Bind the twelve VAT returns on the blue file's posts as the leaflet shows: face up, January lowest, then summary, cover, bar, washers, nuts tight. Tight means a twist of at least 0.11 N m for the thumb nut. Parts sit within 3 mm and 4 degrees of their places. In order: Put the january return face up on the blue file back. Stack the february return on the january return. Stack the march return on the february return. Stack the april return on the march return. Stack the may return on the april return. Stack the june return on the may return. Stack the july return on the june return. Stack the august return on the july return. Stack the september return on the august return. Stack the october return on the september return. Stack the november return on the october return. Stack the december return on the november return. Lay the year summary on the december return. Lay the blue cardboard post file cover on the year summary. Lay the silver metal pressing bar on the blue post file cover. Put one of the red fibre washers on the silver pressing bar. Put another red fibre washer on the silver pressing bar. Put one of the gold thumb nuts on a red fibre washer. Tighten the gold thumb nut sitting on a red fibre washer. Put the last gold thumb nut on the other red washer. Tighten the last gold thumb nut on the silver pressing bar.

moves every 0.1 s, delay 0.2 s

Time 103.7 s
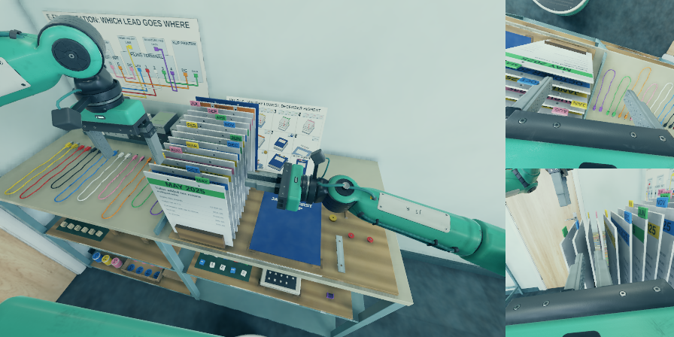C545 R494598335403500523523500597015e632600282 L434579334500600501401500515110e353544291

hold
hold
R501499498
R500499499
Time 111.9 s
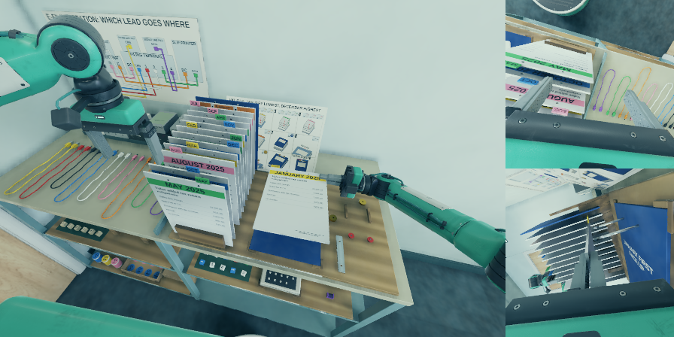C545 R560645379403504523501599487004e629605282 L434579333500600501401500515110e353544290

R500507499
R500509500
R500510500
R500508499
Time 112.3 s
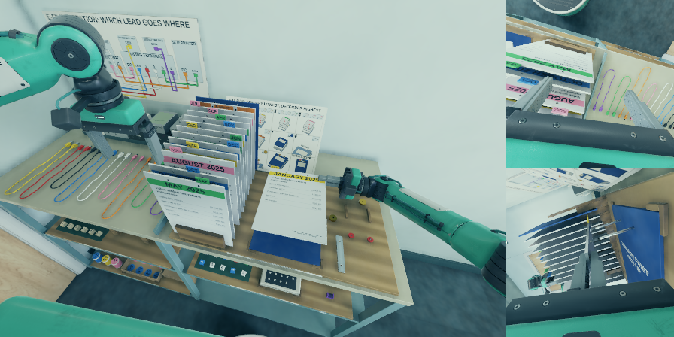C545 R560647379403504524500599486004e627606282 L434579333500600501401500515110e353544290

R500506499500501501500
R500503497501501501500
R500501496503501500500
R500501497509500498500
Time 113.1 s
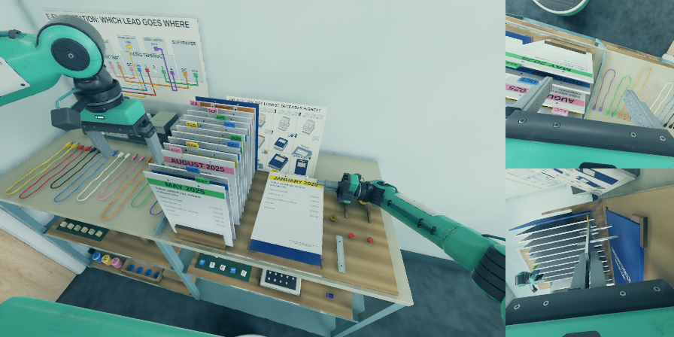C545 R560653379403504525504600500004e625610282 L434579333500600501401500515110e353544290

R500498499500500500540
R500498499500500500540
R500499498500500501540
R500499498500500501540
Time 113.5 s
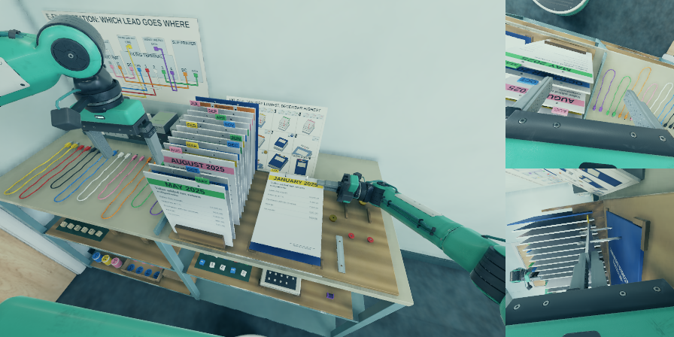C545 R560653379403504525505600504016e625610282 L434579333500600501401500515110e353544290

R500499499500500500537
hold
hold
hold
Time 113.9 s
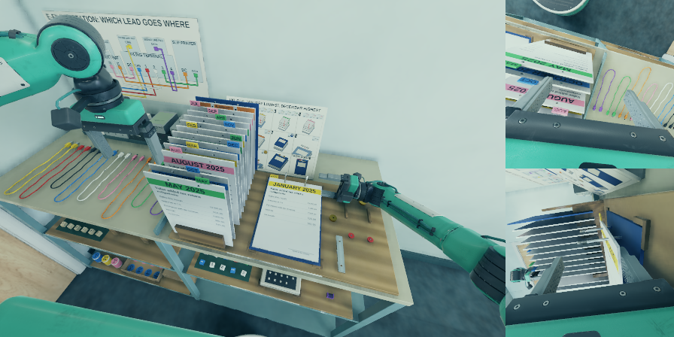C545 R559653379403503525504600504087e625611282 L434579333500600501401500514110e353544290

hold
hold
R501499499
R504499498
R509499497e500496502
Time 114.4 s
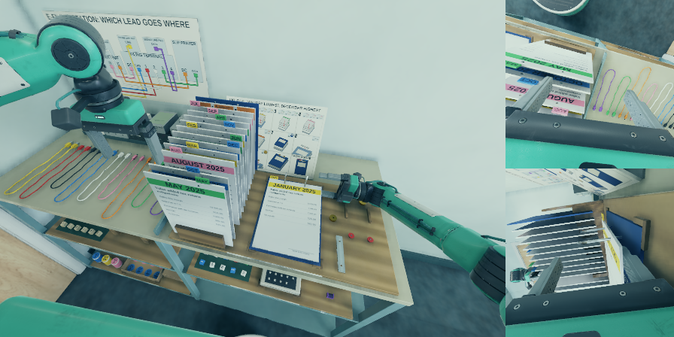C545 R560653379403503525504600503087e625611282 L434579333500600501401500515110e353544290

R515498495
R520498494
R518499494
R512498496500500500496
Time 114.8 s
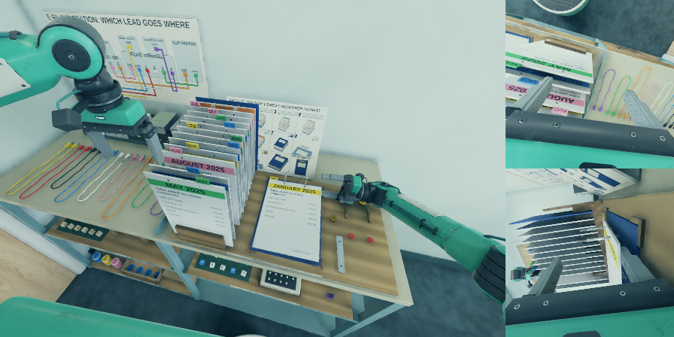C545 R563653378403503525504600504087e626610281 L434580333500600501401500515110e354544290

R506493497501500500500
R503487498504500499488
R502476497508499498500
R499468496512499497493
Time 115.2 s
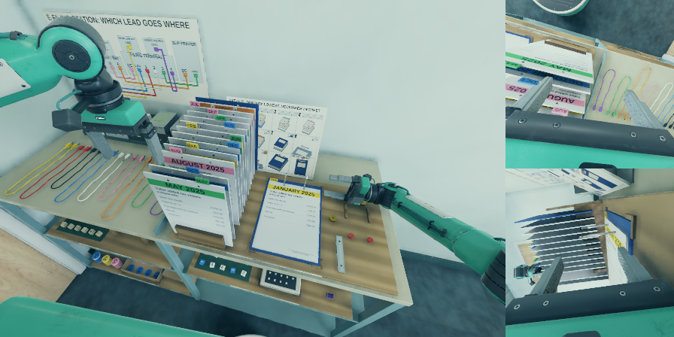C545 R569652377403503525504600504083e628609280 L434580333500600501401500514110e353544290

R490467495515500496500
R478471494517500496494
R471474494518499496500
R469476494518499496494
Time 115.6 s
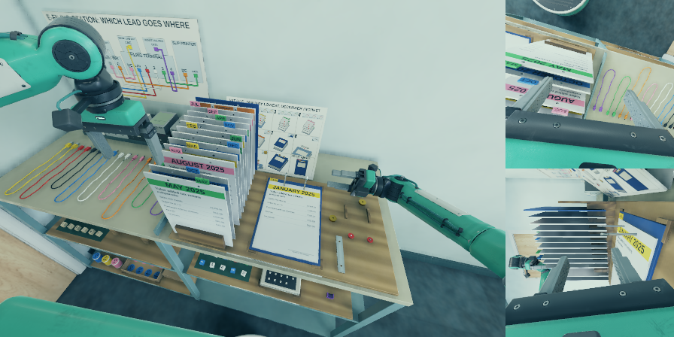C545 R567640375403504525509597521065e634604276 L434580333500600501401500515110e353544290

R468476494518499496500e501498501
R468477493518500496495e500498502
R469476493518500496500
R469476493517499496494
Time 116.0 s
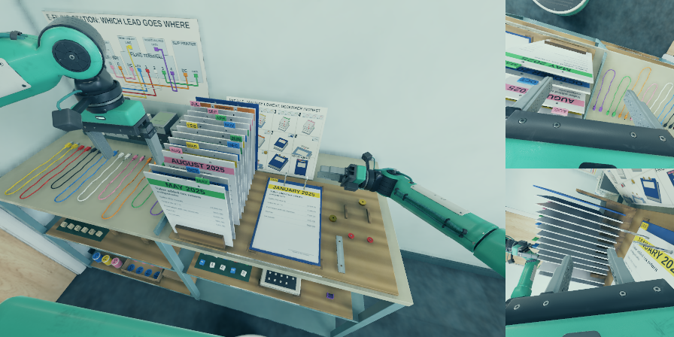C545 R554630373403503525514587546053e636603275 L434580333500600501401500514110e353544290

R468476493517499496500
R468476494518499497494
R469477493518500496500
R469477493517500496494
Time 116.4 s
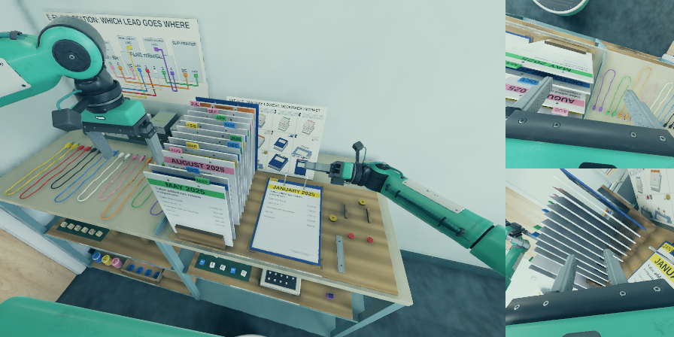C545 R540620371403502525519571568042e635603276 L434580334500600501401500515110e353544290

R469475493517499496500
R469476493518499496494
R469477493518500496500
R468476493517500496494
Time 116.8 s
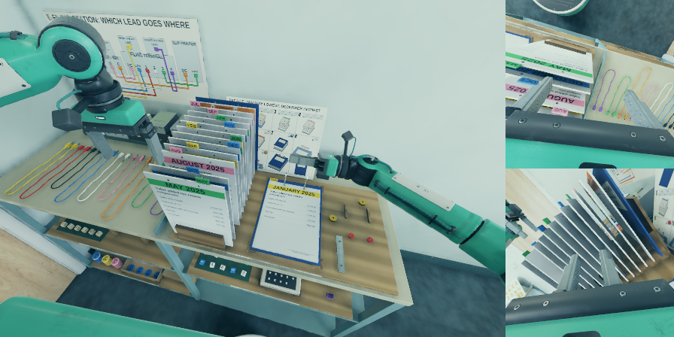C545 R526610368403501524522549584030e632604279 L434580334500600501401500514110e353544290

R469476493517500496500
R469477494517499496497e488494517
R468483497516499496500e485496518
R469488500514500497500e482499518
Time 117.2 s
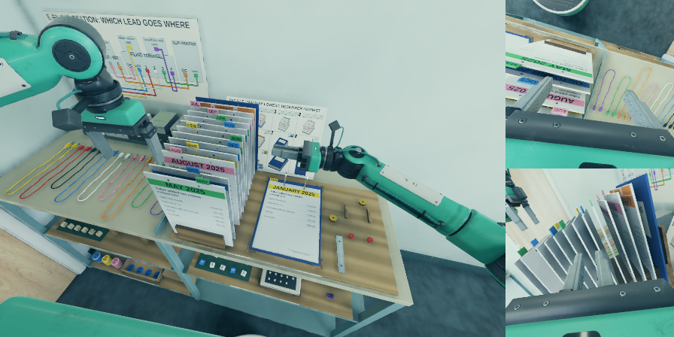C545 R512600366403501524524523594018e628603284 L434580333500600501401500514110e354544290

R476493501510500498500e484501514
R485496501506500499500e488501509
R494499500503500500500
R499500499501500500500
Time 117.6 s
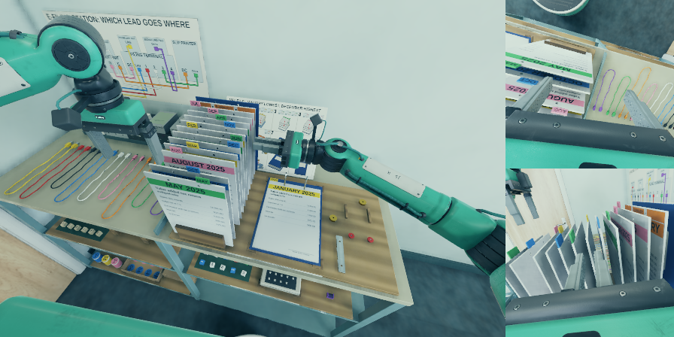C545 R499594366403500523523502597015e622601291 L434580333500600501401500515110e354544290

hold
hold
hold
hold
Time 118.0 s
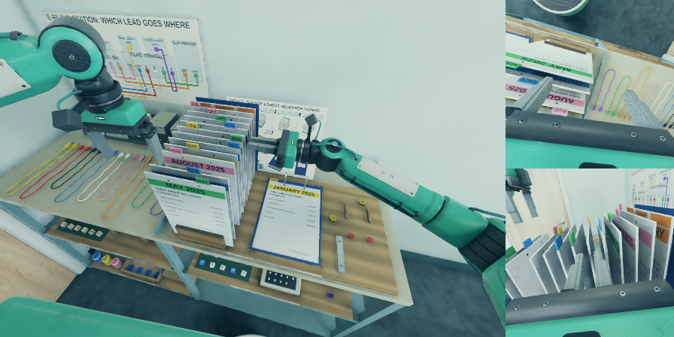C545 R497595366403500523523500597015e620602292 L434580333500600501401500515110e354544290

R502499499
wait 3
R497500499
R492500500
R485499502
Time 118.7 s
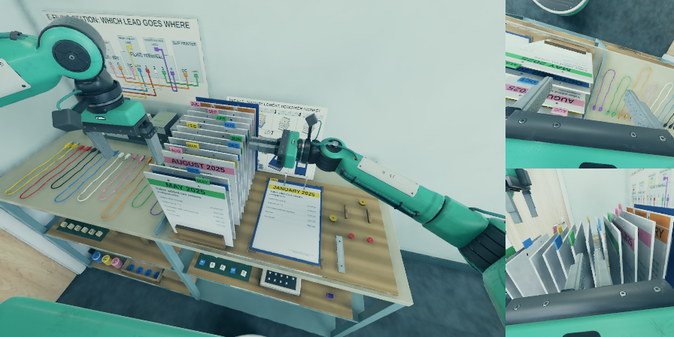C545 R497595366403500523523500597015e620602292 L434580333500600501401500514110e354544290

R481499504
R483499503
R490498502
R496498500
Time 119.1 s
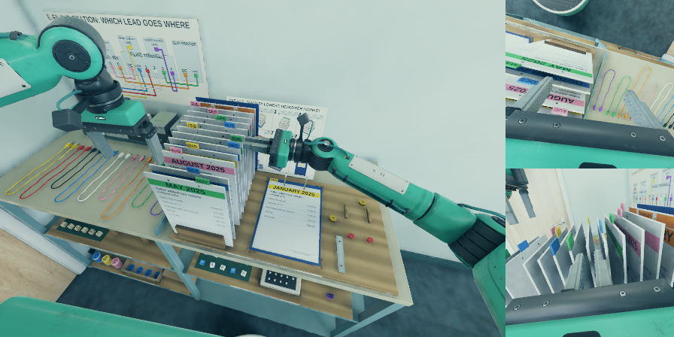C545 R491595367403500523523500597015e615602296 L434580333500600501401500514110e354544290

hold
R501499498
R501499498500500500485
hold
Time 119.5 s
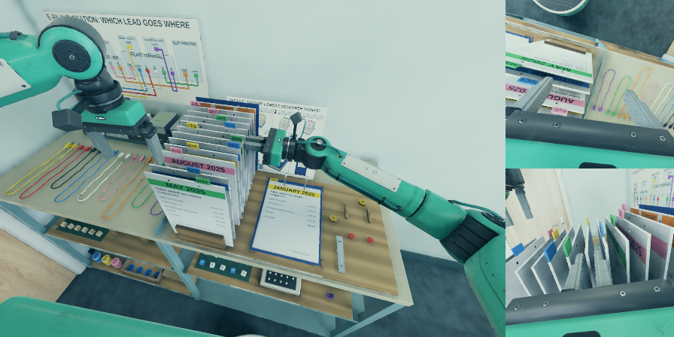C545 R488595368403500523523500597015e613602297 L434580333500600501401500514110e354544290

hold
hold
R502498498
R506493497
R514487495
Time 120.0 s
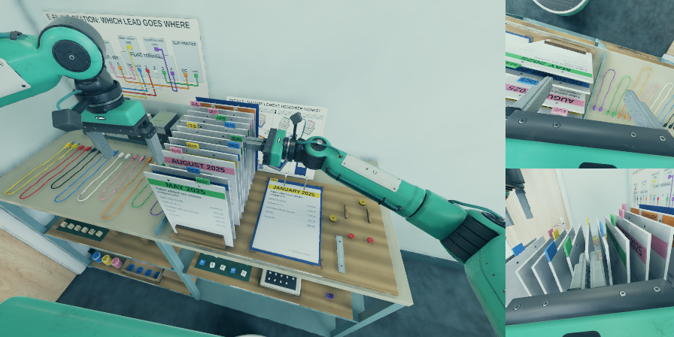C545 R488595368403500523523500597004e613602297 L434580333500600501401500515110e354544290

R530486492
R545489488
R553493486
R555496485e532501468
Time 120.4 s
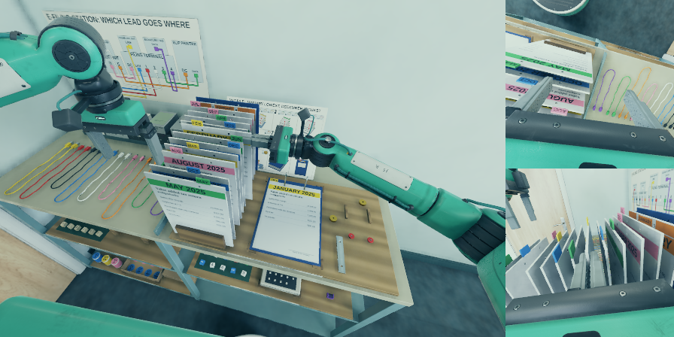C545 R495591367403501523523500597004e620599295 L434580333500600501401500514110e354544290

R554498485
R554499486
R554499486
R554499487500500501500
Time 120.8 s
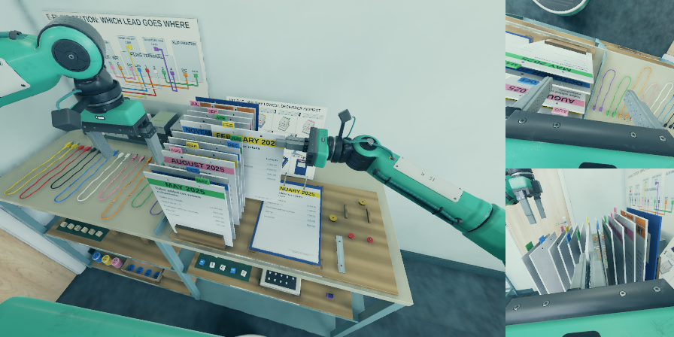C545 R518590361403501524524500597004e634598281 L434580333500600501401500515110e353544290

R548498493497500502500
R541498501493500503500
R529498513488500504500
R518498522484501505500e498491511
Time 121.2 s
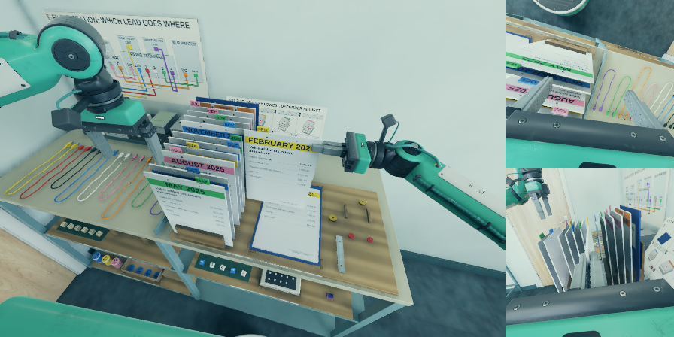C545 R540590357403501523523503597004e644597267 L434580334500600501401500515110e353544291

R513499525482501505500e495491516
R513502524482501505500
R513505522482501505500
R513508521482501505500
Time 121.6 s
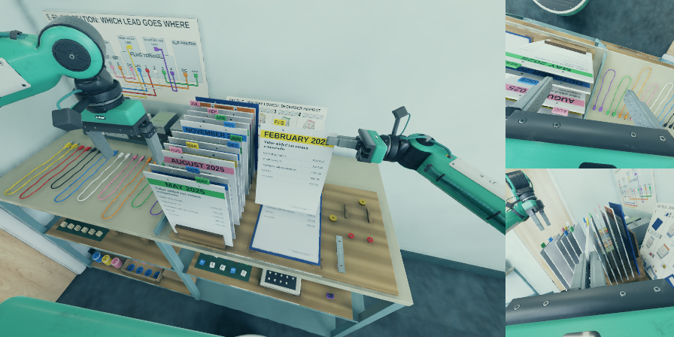C545 R550590365403501524523526594004e644593269 L434580334500600501401500514110e353544290

R513510520482501505500
R511513519482501505500
R510517517482501505500
R507519515482501505500
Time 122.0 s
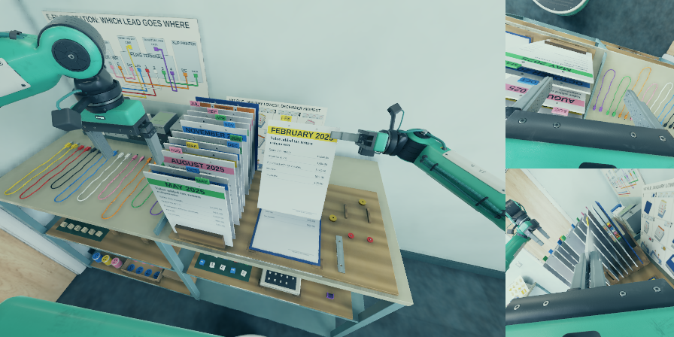C545 R556594375403501524521553582004e641592275 L434580333500600501401500515110e353544290

R506522514481501505500
R504523512481501505500
R503526509482501505500
R502527506482501505500
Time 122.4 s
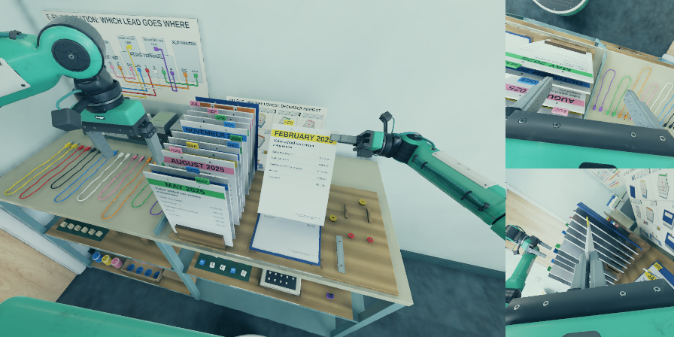C545 R560602382403502524517575564004e637593280 L434580333500600501401500515110e353544290

R502529503481500505500
R501530501481500504500e490505508
R500532498481501504500e492506506
R499532495482501505500
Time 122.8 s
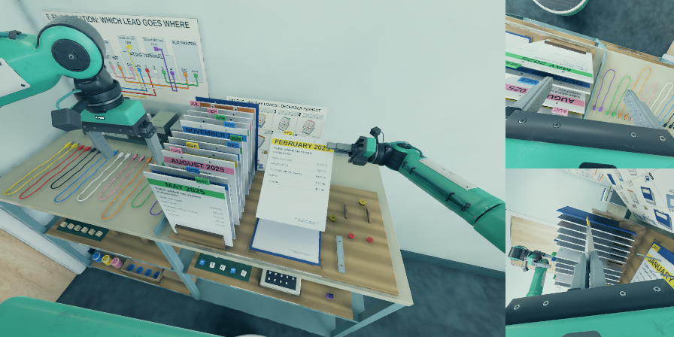C545 R561615386403502524512591540004e633597283 L434580333500600501401500515110e353544290

R499533492482500505500
R499534489481500505500
R498533487482501505500
R498531487484501504500
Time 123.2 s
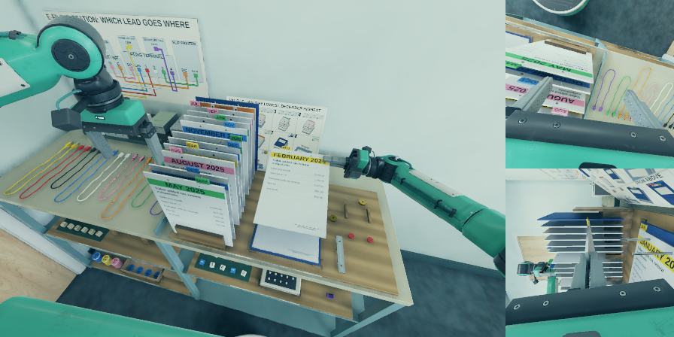C545 R561630384403503524506599513004e630600284 L434580333500600501401500515110e353544290

R498521490488500503500
R499512493492500503500
R500505496496500502500
hold
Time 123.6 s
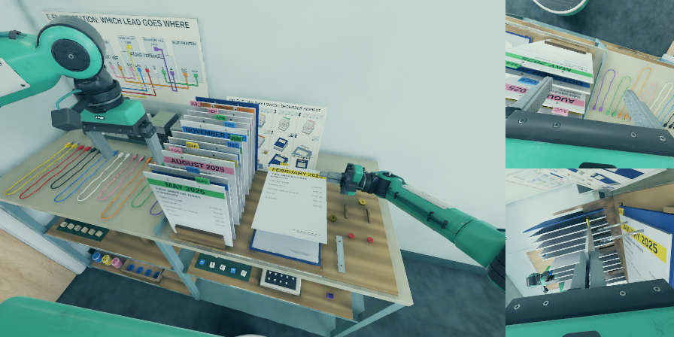C545 R560643380403504524501599490004e629605282 L434580333500600501401500514110e353544290

hold
R500498499499500501500
hold
hold
R501501498
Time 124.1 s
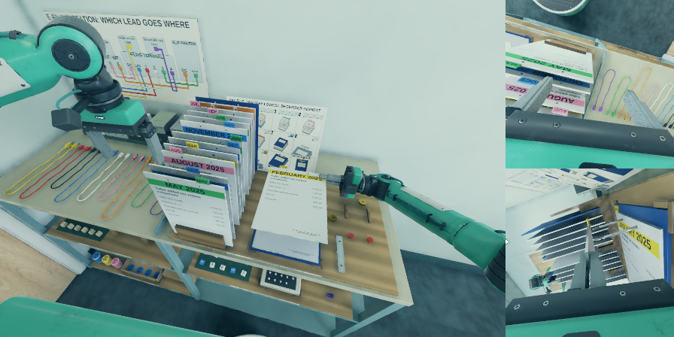C545 R560645379403503524500599486004e628606282 L434580333500600501401500514110e353544290

R501504498
R501506499
R500508499
R500509499
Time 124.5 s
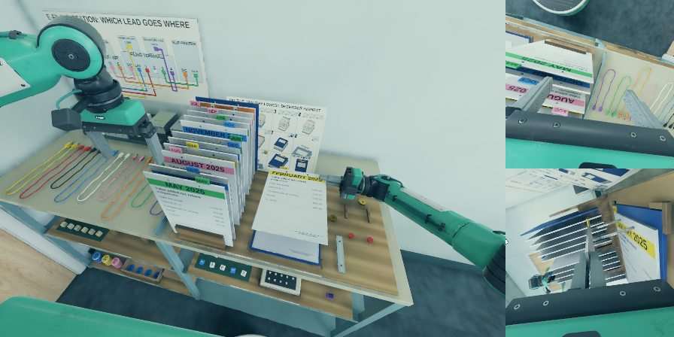C545 R560646379403503524500599486004e628606282 L434580333500600501401500515110e353544290

R501509500
R500507500
R500505499
R500503497501501500500
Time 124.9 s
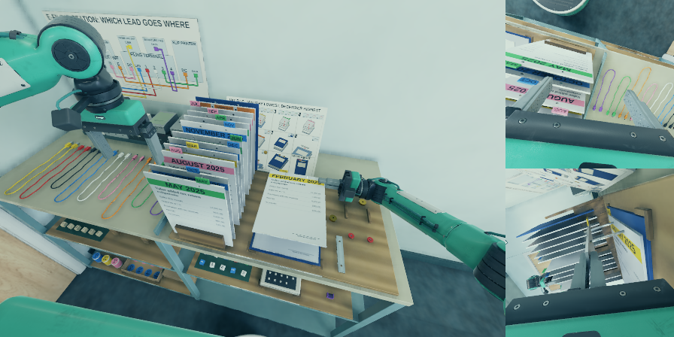C545 R560651379403503524500599486004e626608283 L434580333500600501401500515110e353544290

R500501496503500500500
R500501497509500499500
R500502498514500497500
R500501499510500498500
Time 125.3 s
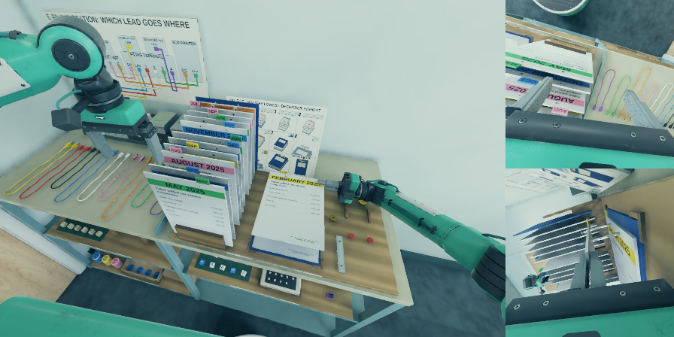C545 R560652379403503525501600491004e625610282 L434580333500600501401500515110e353544290

hold
hold
hold
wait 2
R500497499
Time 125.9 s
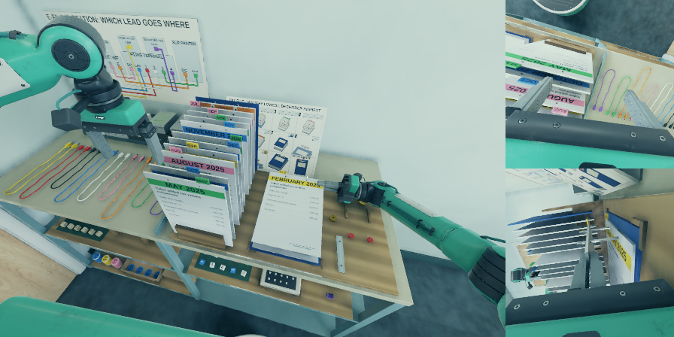C545 R560653379403503525504600503004e624611282 L434580333500600501401500514110e353544290

hold
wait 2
R500499498500500500540
R500499498500500500540
R500498499500500501540
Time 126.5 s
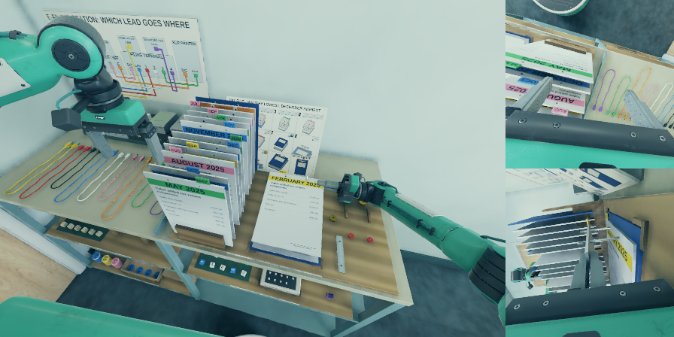C545 R560653379403503525504600503004e624611282 L434580333500600501401500514110e353544290

R500498499500500501540
R500499499500500500540
R500499499500500500520
R500499499
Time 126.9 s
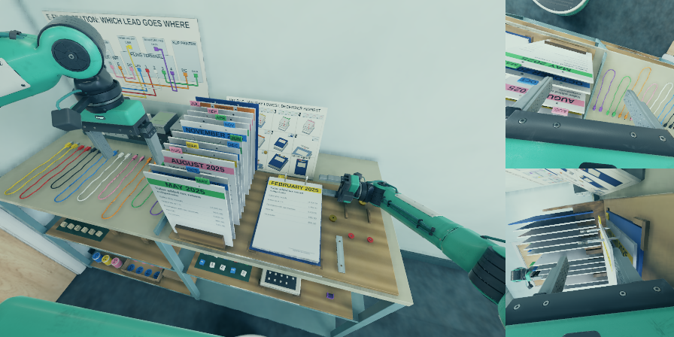C545 R560653379403503525504600503077e624611282 L434580333500600501401500515110e353544290

hold
hold
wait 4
R504499498
R509498496
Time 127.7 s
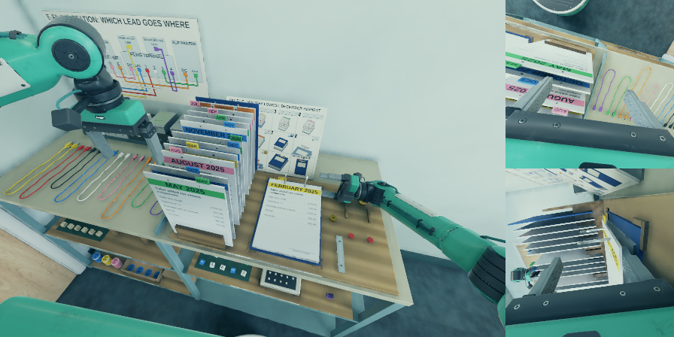C545 R560653379403503525504600503086e624611282 L434580333500600501401500515110e353544290

R515498495e504495500
R519498494
R517498495
R512498495500500500496
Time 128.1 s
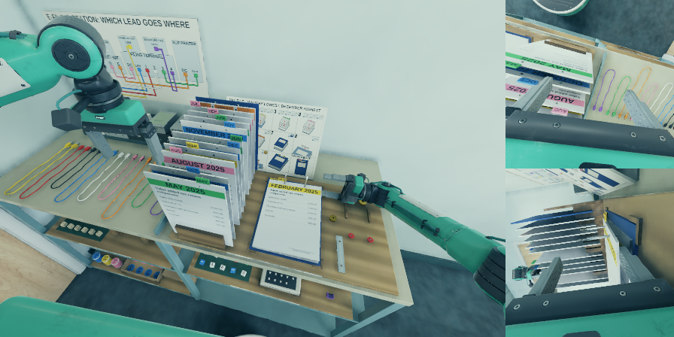C545 R565653378403503525504600503086e626610281 L434580333500600501401500515110e354544290

R507494497502500500500
R503487498504500499486
R501476497508499498500
R499468495512499497493
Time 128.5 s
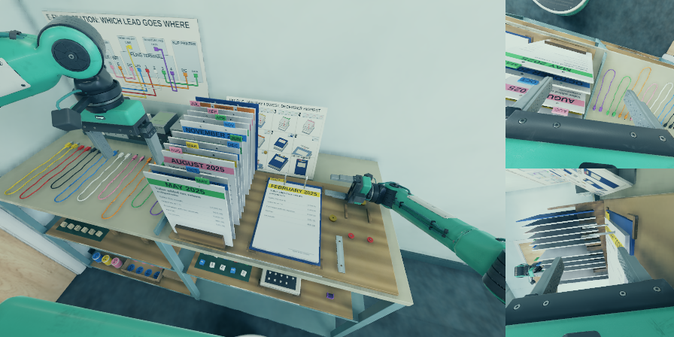C545 R569651376403503525504600505073e628609280 L434580333500600501401500514110e353544290

R489468491515500496500
R476472487517500496494
R469475485518499496500
R467477485518499496494
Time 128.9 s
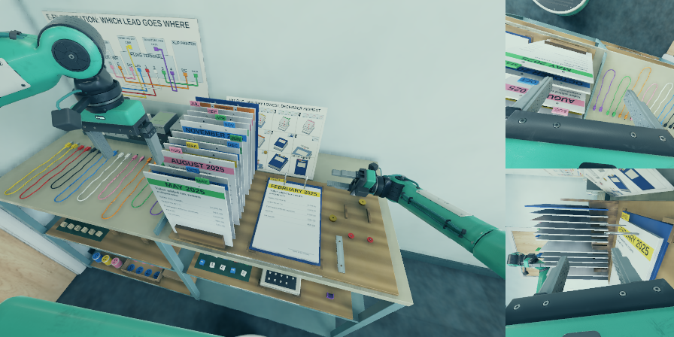C545 R566639374403503525509597524059e634605275 L434580333500600501401500515110e353544290

R466477485517500496500
R466478485517500496494e503499497
R466477485518499496500
R466477484518499496494
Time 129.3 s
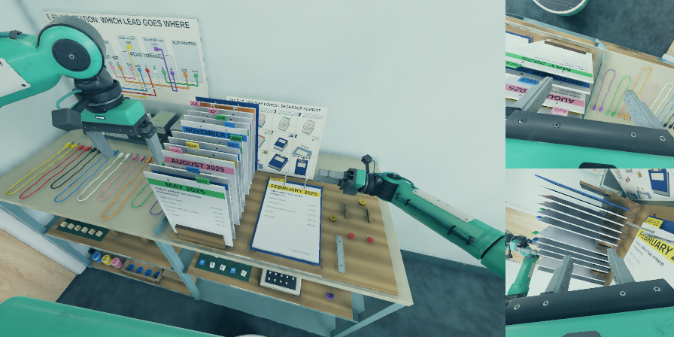C545 R551629368403503525515586549047e638604271 L434580334500600501401500514110e353544290

R466478484518499496500
R467478484517499496494
R467477485517500496500
R466477485518500496494
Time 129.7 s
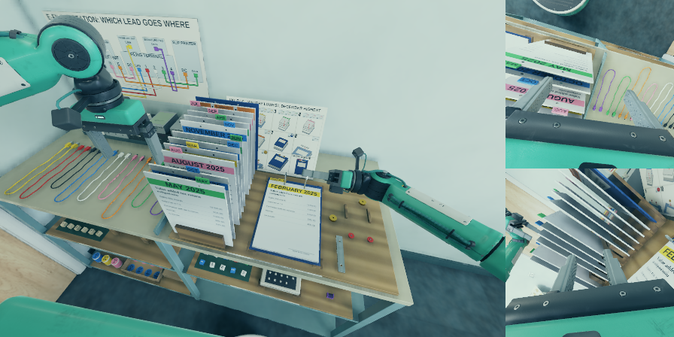C545 R536620361403502524519568570035e638604270 L434579334500600501401500515110e353544291

R466478485518499497500
R466478485517499497494
R466478485517500496500
R466477484518500496495
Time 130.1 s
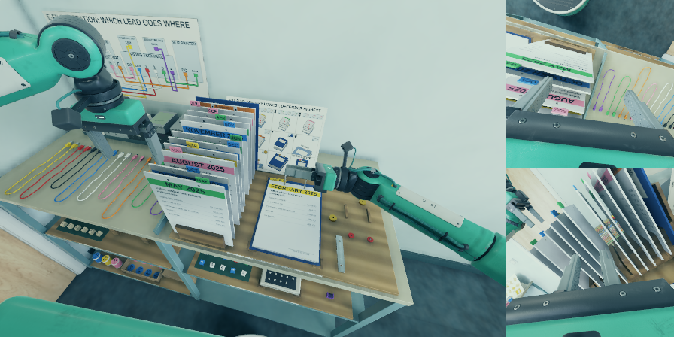C545 R521610355403501524522546586023e636606272 L434579334500600501401500514110e354544291

R467477484518499496500
R466478485517499496497
R466483490516500496500
R468489496514500496500
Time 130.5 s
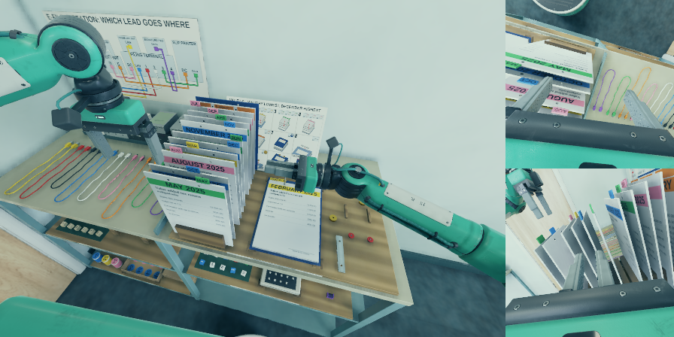C545 R506600349403500524523520595015e633605278 L434579334500600501401500515110e354544291

R476494499510500497500
R485497501506500499500
R494499500
R499499499
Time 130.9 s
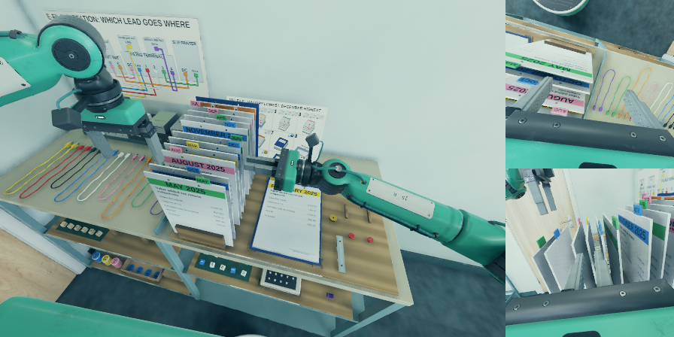C545 R494597348403501524524501597015e627602286 L434580334500600501401500514110e354544290

hold
hold
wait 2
R502499499
hold
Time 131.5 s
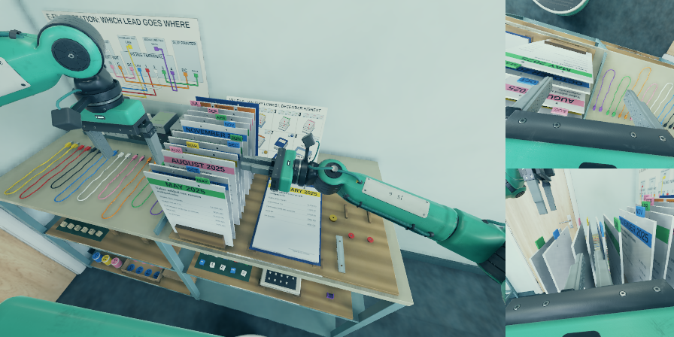C545 R493597348403500524524500597015e625602288 L434580334500600501401500515110e354544290

hold
hold
R496499500
R491499501
R485499502
